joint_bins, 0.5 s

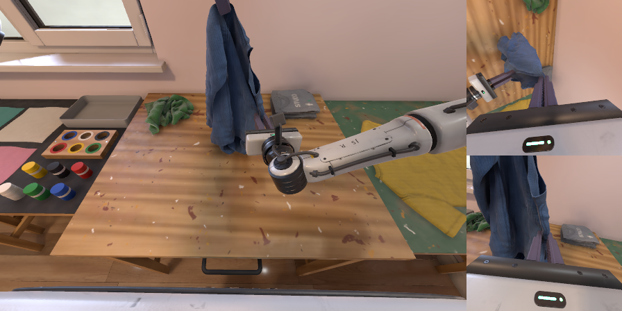R joints 93 27 -121 121 -1 -84 -65, 576 -77 974, 97 9 -24, 9 -100 0, 13. L joints 108 13 -61 68 76 -95 -32, 609 29 1237, 52 -26 -81, 85 15 50, 3. Torso joints 343. Base. Camera 147 1 1307, 63 1 -77, 1 -100 0

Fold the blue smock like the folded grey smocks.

128 129 128 128 128 127 128 26 128 128 128 128 128 128 128 10 128 128 128 128
